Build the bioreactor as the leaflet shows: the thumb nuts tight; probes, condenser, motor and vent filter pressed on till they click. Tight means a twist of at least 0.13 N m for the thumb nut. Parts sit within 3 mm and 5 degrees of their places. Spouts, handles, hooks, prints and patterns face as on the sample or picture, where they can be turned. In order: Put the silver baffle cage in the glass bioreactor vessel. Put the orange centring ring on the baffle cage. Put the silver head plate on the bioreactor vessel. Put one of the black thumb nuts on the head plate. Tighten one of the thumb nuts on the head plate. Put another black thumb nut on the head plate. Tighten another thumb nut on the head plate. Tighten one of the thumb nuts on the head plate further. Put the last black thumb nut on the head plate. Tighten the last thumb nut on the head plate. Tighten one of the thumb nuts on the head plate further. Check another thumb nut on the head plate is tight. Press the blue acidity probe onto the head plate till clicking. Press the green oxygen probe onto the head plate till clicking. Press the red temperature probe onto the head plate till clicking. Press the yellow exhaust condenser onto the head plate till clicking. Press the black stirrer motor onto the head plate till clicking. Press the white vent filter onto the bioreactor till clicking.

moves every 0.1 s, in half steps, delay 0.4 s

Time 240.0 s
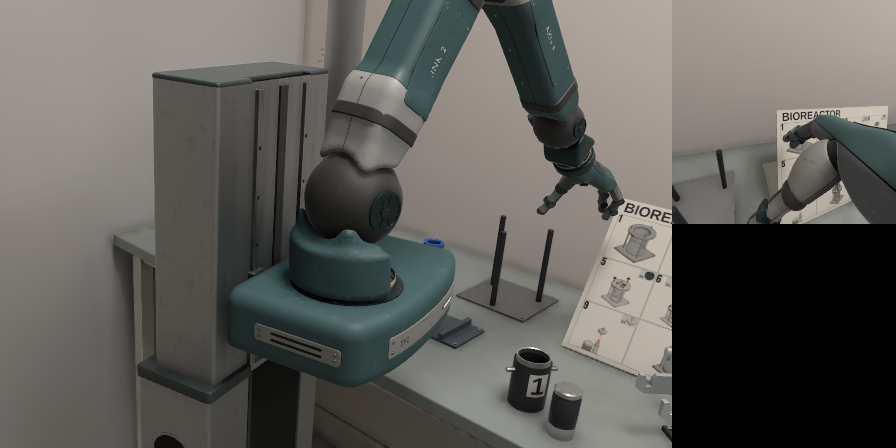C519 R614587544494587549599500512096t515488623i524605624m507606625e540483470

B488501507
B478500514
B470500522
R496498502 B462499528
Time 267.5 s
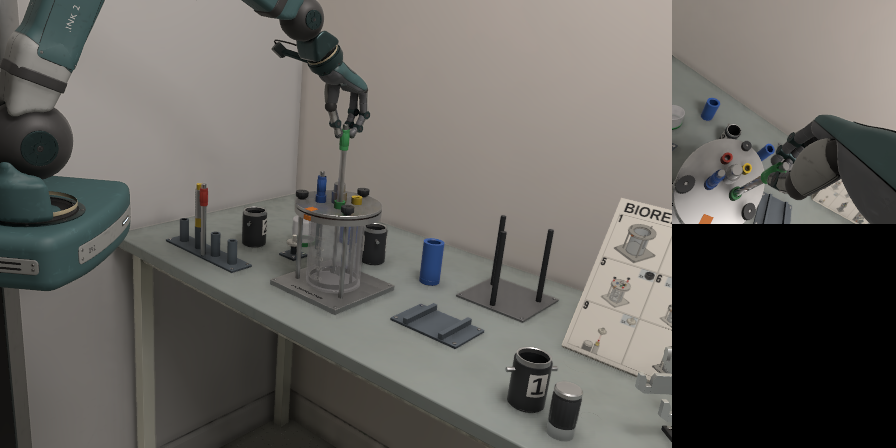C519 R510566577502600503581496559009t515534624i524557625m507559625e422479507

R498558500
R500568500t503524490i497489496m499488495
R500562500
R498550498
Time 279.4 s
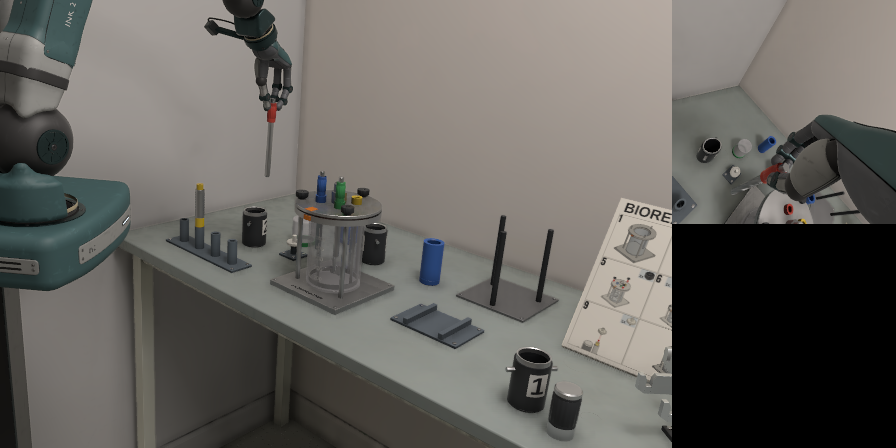C519 R475557605500600500558500582009t516533624i523557625m507558625e412477511

R594492470500516498500
R571514475500512500500
R542538484
R519550492500502498500t500518494i499492497m499489495
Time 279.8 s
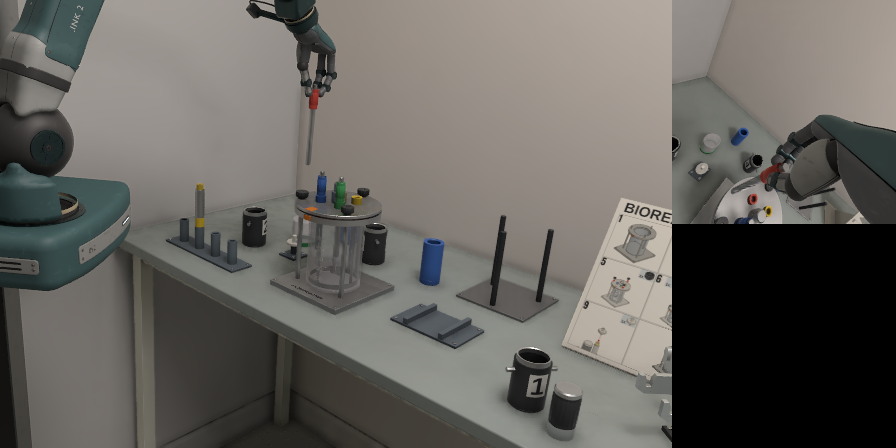C519 R496549599500600500569500573009t516534624i523557625m507558625e418479512

R507548495
R502534496t500515495i499494498m499491495
Rt500512497i499495499m499492497
R500502500
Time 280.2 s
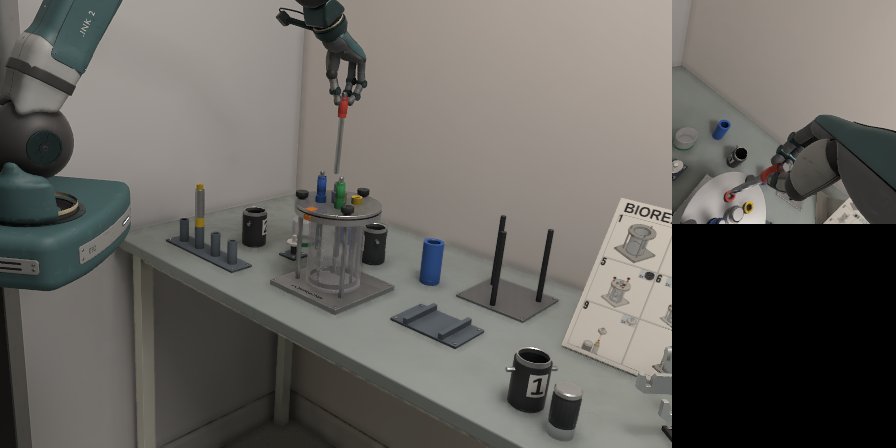C519 R508552596500600500574500567009t516534624i523557625m507558625e426482515

hold
Rm500492496
R500502500
R498506500
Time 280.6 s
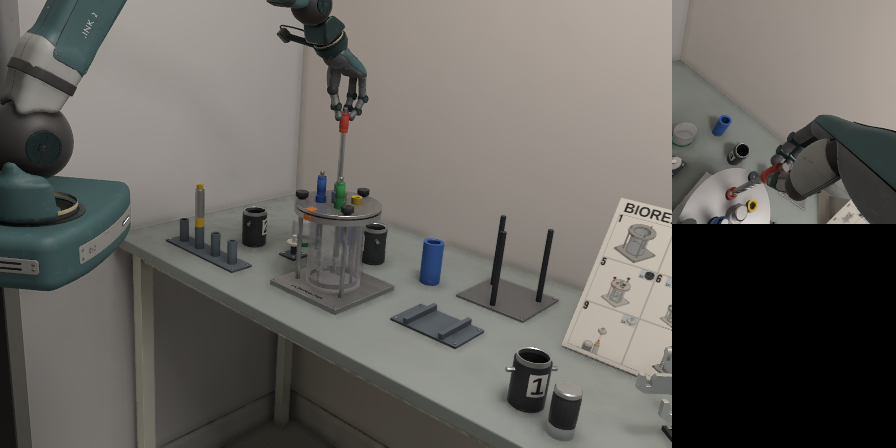C519 R509559595501600500574499567009t515533624i524557625m506558625e427483516

R498510500
R500512502
R500512500
hold
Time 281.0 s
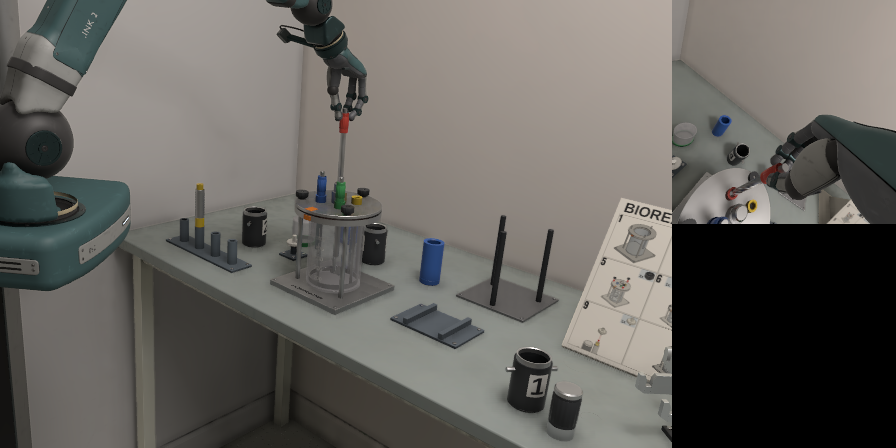C519 R509559595501600500574499567009t515533624i524556625m506558625e427483516

hold
hold
hold
R500516500
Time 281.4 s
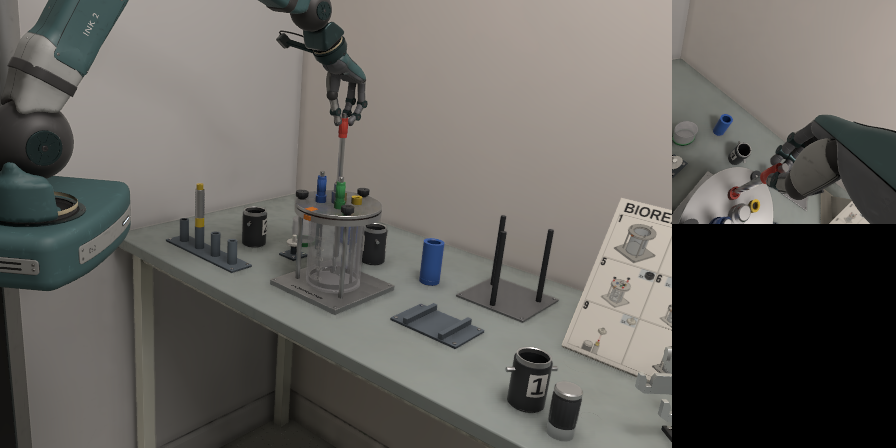C519 R509562596501600500574499567009t515533624i524556625m506558625e427483516

R500532500t500517494i498494497m500491495
R500546500i498493497
R500550500t500520493i498492497m500489495
R500552500t500522492i498490497m499487494
R500550500t501524491i498489496m499486493
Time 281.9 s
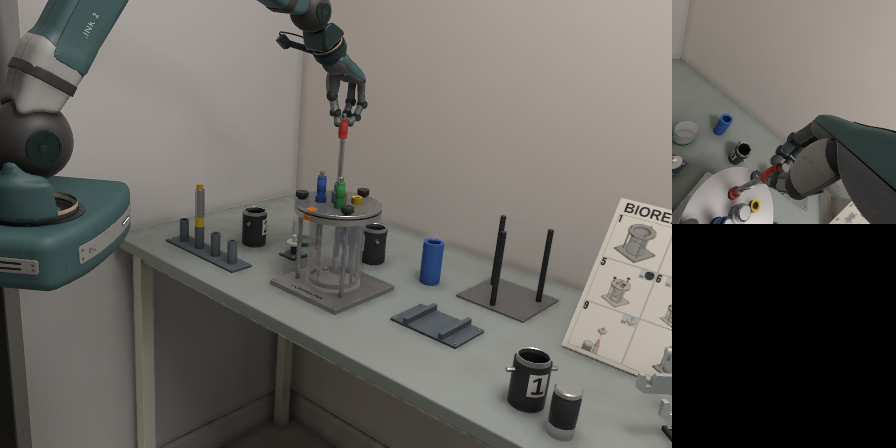C519 R509563595501600500574499567009t515533624i524556625m506558625e428484517

R500554500t500518494i499492497m499489495
R500558498t501520493i498491497m500488495
R500562500t501523491i498491496m500487494
R500558500t502526490i497490496m500486493
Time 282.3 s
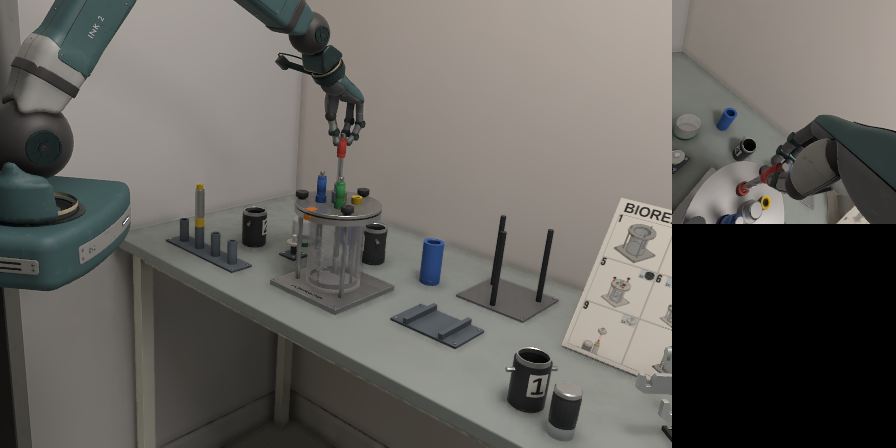C519 R509573596501600500574499567008t515534624i524556625m506558625e430485519

R498548498
R500538498
R500530500i498489496
R498526500
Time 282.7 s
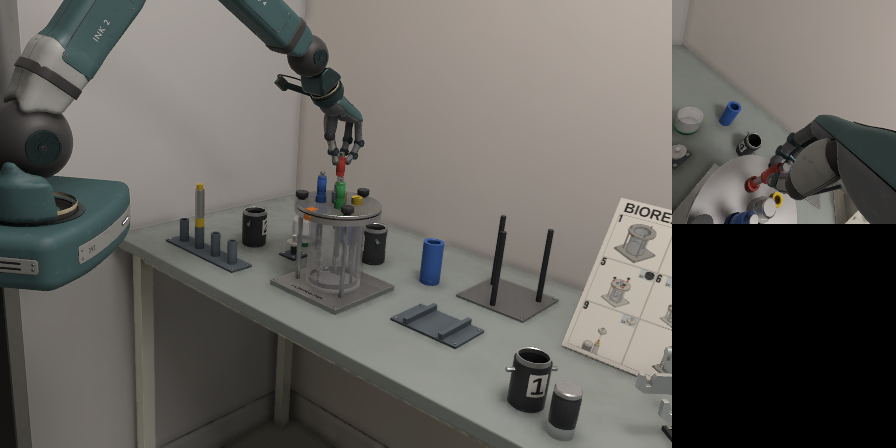C519 R509583596501600501574499567008t515533624i524556625m506557625e433488521

R498520500
hold
hold
R498506500t503526489i497489495m499487494
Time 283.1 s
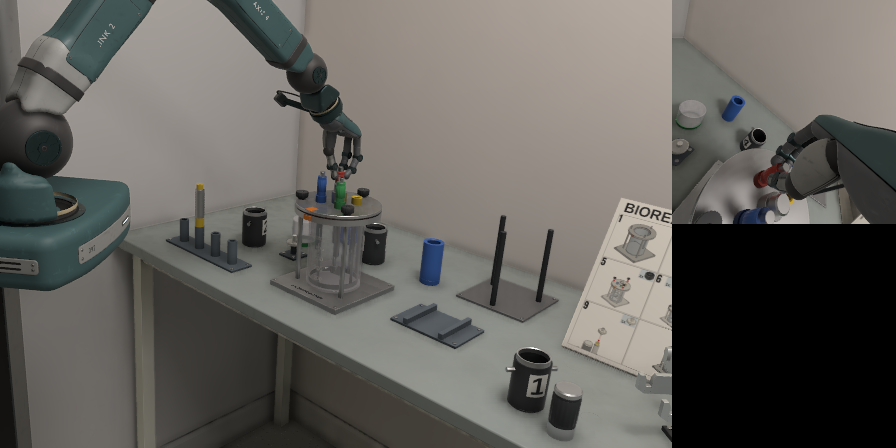C519 R509590596501600501574499567008t515534624i524556625m506557625e435490523

R498496500
R500496500
hold
Rt502522492i498489496m500488495
R500496500t502519493i498491496m501489495
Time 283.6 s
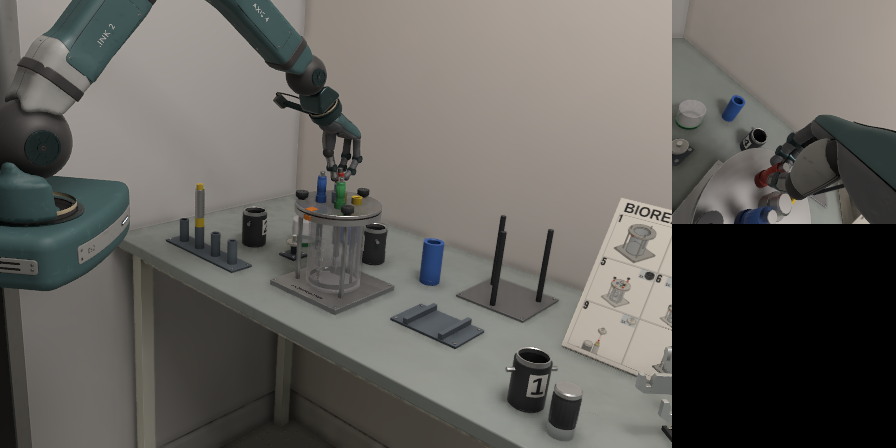C519 R509590596501600501574499567008t515534624i524555625m506557625e435490523

Rt501515495i498493497m500492496
Rt500506498i499498499m500497498
Rt500499500i500501500m499501500
Rt500497500i500503500m499503500
Rt500496500i500505500m499505500
Rt500492500i500511500m500510500
Rt500494500m501508500
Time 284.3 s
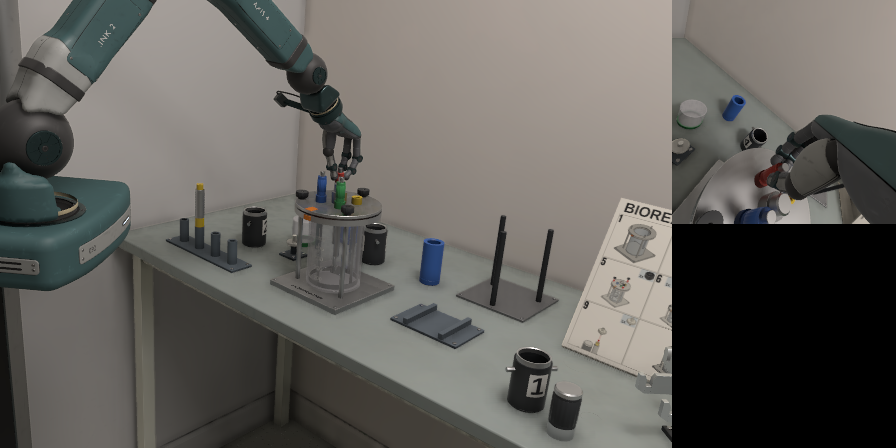C519 R509590596501600500574499567009t515533624i524556625m505558625e435490523

Rt500497500i500506500
Rm501501500
hold
hold
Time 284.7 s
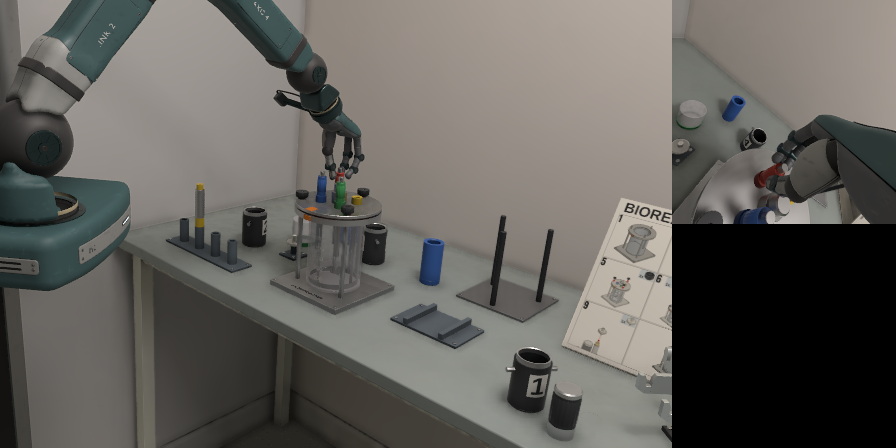C519 R509590596501600501574499567020t515528624i524562625m505564626e435490523

hold
R500498500
R500482500
R498464500
R488450503505498494500
R473446509511494487500
R446454516518490480500
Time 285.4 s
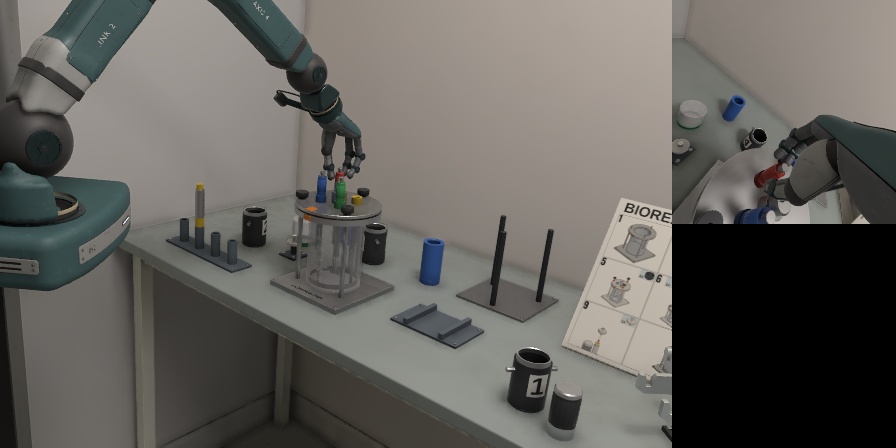C519 R509590596501600500574499567028t515525624i524568625m506569626e435490523

R423468526522486478500
R410482531524484478500
R406494534524482478500
R406504534524482478500
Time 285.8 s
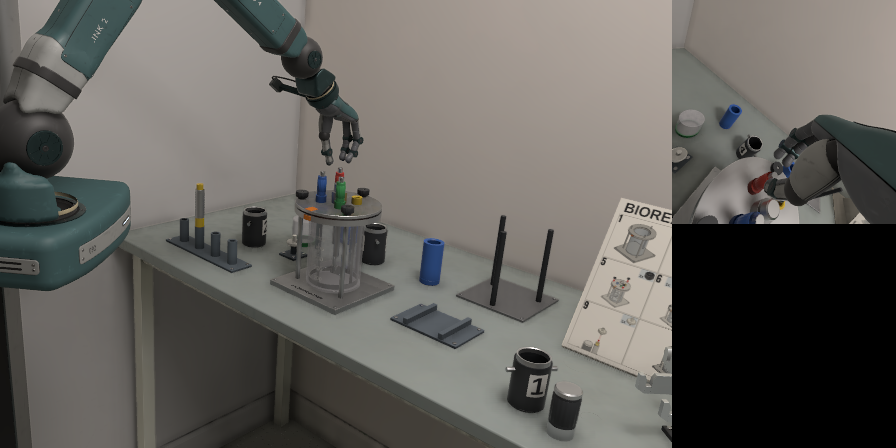C519 R507580597505600504573493569028t515525624i524568625m506569626e430486520

R404508536526480481500
R401512538522480486500
R399518540515480492500
R403522542500480502500
